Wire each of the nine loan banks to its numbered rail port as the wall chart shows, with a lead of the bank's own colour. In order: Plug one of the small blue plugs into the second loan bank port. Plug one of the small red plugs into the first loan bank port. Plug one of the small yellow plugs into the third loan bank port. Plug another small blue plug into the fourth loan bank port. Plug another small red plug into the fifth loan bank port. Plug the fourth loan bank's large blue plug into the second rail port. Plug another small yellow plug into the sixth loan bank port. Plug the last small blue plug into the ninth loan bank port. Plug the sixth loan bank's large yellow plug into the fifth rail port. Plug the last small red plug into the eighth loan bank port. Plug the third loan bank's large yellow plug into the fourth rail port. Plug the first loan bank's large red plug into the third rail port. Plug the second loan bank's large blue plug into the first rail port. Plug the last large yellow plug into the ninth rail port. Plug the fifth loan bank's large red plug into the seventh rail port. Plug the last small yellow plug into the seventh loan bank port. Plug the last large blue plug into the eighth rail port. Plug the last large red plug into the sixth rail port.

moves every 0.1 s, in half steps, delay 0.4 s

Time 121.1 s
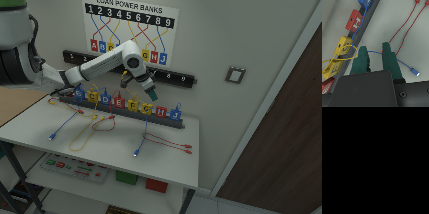C536 R509616423544587522539503408024e406599409

R584574453499544516500
R583578455500540515500
R581582456498538514500
R573588460498534514500e595492478
R565592466498530512500
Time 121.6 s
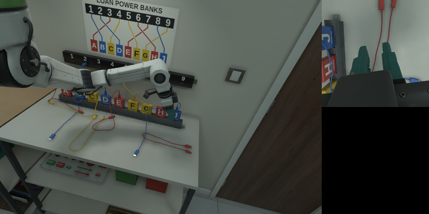C536 R533632409537593502496504400024e428596413

R545584478500520506500
R523568488
R507538498500500500500
hold
hold
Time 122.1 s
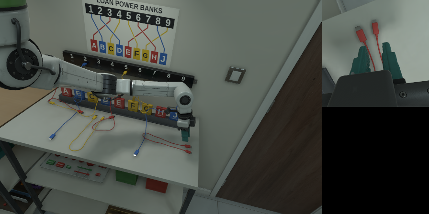C536 R552655398524597491464500407024e453595408

hold
R504522499
R511544497
R512552495
R509544497
R505528497
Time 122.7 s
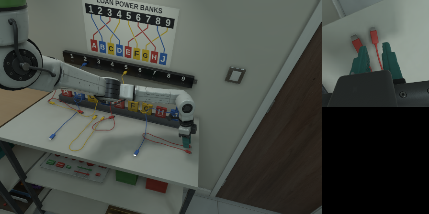C536 R553662397523597490463500407024e457597404

hold
hold
R500498500500498500476
hold
hold
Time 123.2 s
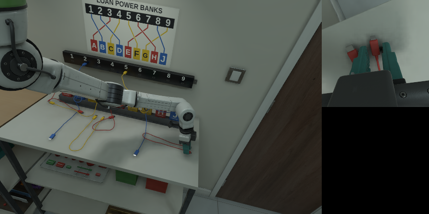C536 R556673396523597490463500407024e461600399

hold
hold
hold
hold
hold
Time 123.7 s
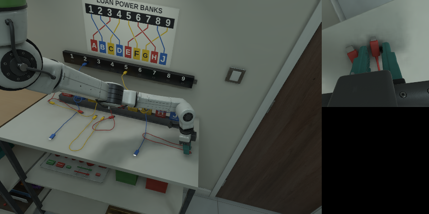C536 R556673396523597491464500407019e461600399

R497474501
R496446507504504501500e492476525
R486424523517516507500
R473418538531528514500
R465424552542536520500
R460434559550540522500
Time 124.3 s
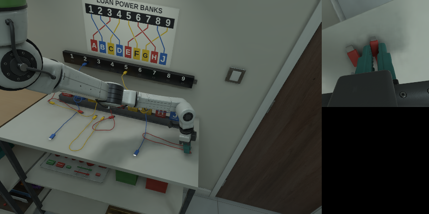C536 R556671396523597491464500407012e460600400

R460444561553540525500
R459450558553540525500
R462456555552540527500e507434525
R462458553554538528500
R463458551556536528500
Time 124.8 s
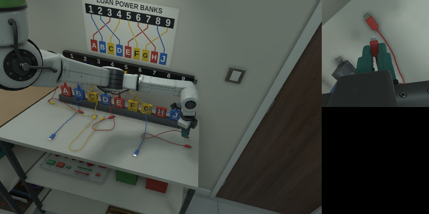C536 R549652407513598515441520422012e460586410

R463460551554536528500
R465464552554534530500
R464466554555534530500
R465470556555532530500
R464476560554530530500e507462504
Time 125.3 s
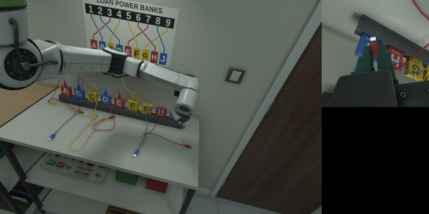C536 R539640422505581558413532463012e461569417

R466492567552528529500e508474501
R468506569547526525500e504490499
R463518558529516515500e490500505
R461522538511506506500
R473514519
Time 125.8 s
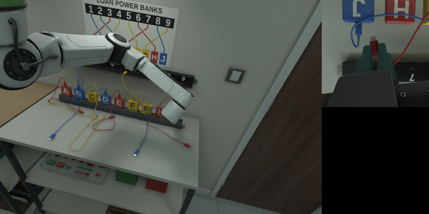C536 R530632437511545588401515505012e463558419

hold
hold
hold
hold
hold
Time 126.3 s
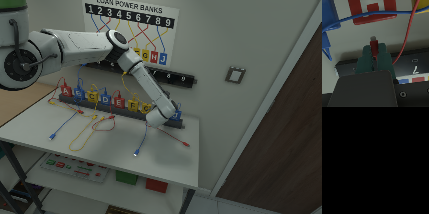C536 R521635450519526595402500520012e460557420

hold
hold
hold
hold
hold
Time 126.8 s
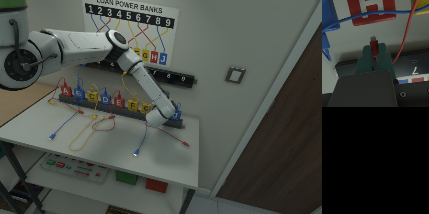C536 R521635450519526595402501519012e460557420

hold
hold
hold
hold
hold
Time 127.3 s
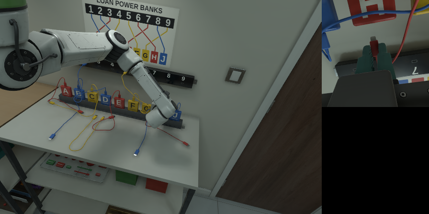C536 R521635450519526595402501519012e460557420

hold
hold
hold
hold
hold
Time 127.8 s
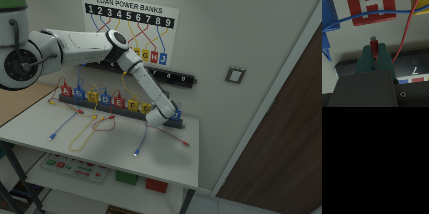C536 R521635450519526595402501519012e460557420

hold
hold
R494510500502500501500
R487522500504502501500
R489522501
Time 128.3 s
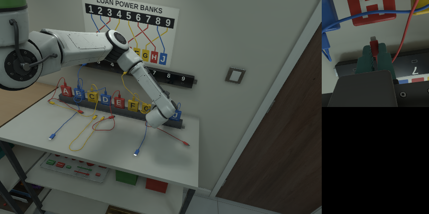C536 R521635450519526595402501519012e460557420

R496516501
R500512500
R501512498
R501512498
R501516498
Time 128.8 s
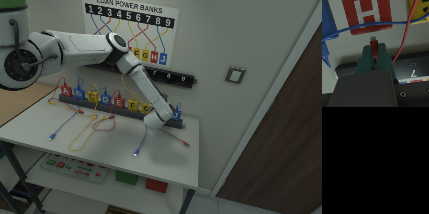C536 R519639450520524595402500520012e460560420

R500518500
R500518500
R499516497
hold
hold
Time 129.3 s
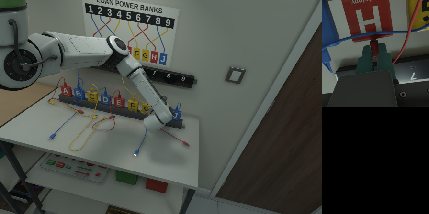C536 R519641450519523595402500520012e460563419

hold
R500508500
R500500500495500503512
hold
hold
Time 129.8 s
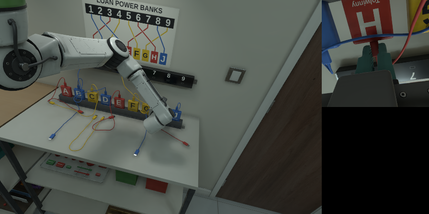C536 R519642451519522596402500520012e461564418

hold
hold
R499498497
hold
R500498500
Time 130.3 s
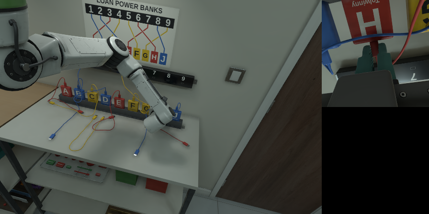C536 R520642451519524595402499520012e460563419

hold
hold
hold
hold
hold
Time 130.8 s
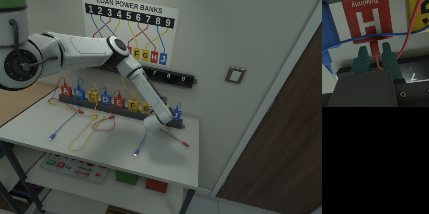C536 R519642450519524595402499520024e460563419

hold
R496492473500500500503
R490484444
R485472415499498497500
R479464401495494494500e517492493
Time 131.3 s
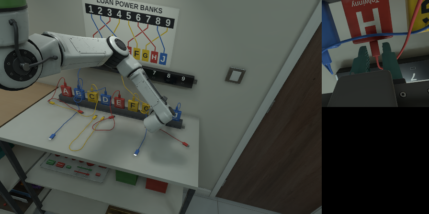C536 R519642450519524595402499520024e460563419

R462462406489480482500e503500499
R442466425482466469500e502492501
R419480458480456462500e498474506
R404492484482452459500e483466514
R398504503482448457500e451486522
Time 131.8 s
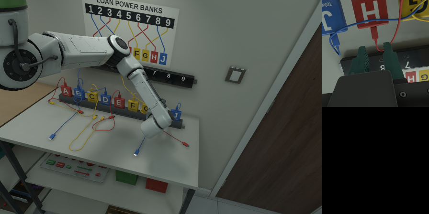C536 R516637435518526595402502518027e462561418

R400512512484448457500e424504528
R403512515487446456500e411508529
R407512515489446455500e419496523
R412512514491446455500e433476519
R414510515495444456500e438466516
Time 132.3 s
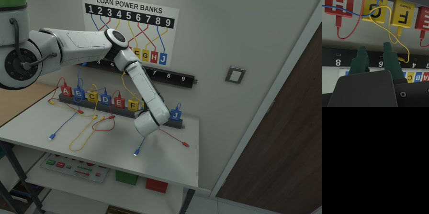C536 R495632425494540591408534479027e457556421

R412510512497442457500e418482514
R414510513499442456500e405490510
R416510513501442456500e400492504
R419508512503442459500e394496498
R417510510504440459500e384510489
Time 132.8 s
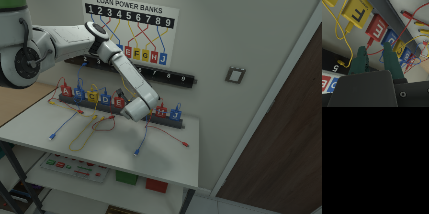C536 R471635429471556578449560438027e438553428

R417510510506440460500e379516478
R419510512508440463500e381516471
R419510512510440463500
R419510512511440464500
R419508512513440464500
